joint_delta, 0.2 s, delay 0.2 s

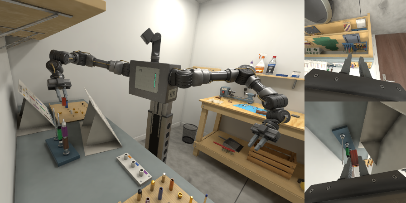R joints 103 46 -101 90 -54 30 63, 597 -224 1090, 9 62 -78, -99 14 0, 19. L joints 71 131 -109 88 -35 51 27, 94 702 975, 59 -32 -74, 54 84 7, 22. Torso joints 770. Base. Camera 917 616 1341, -79 -55 -28, -59 80 9

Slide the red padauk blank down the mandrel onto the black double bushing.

R506342492365512519530495 L502499497499501499499500 T502 B500500500
